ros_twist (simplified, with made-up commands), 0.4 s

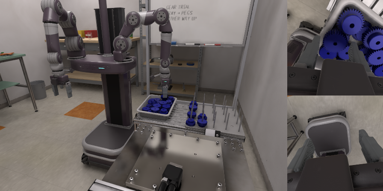R 332 -106 131, 0 0 -100, 0 -100 0, 94. L -5 455 66, 0 1 -100, 94 33 0, 61. Base. Camera 1087 691 524, -87 -31 -39, -33 94 -2

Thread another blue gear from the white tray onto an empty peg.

right_twist: {linear: {x: 0.000, y: 0.000, z: 0.000}, angular: {x: 0.00, y: 0.00, z: 0.00}}
right_gripper: {position: 0.094}
left_twist: {linear: {x: 0.000, y: 0.000, z: -0.025}, angular: {x: 0.00, y: 0.00, z: 0.00}}
left_gripper: {position: 0.061}
cmd_vel: {linear: {x: 0.000, y: 0.000}, angular: {z: 0.000}}
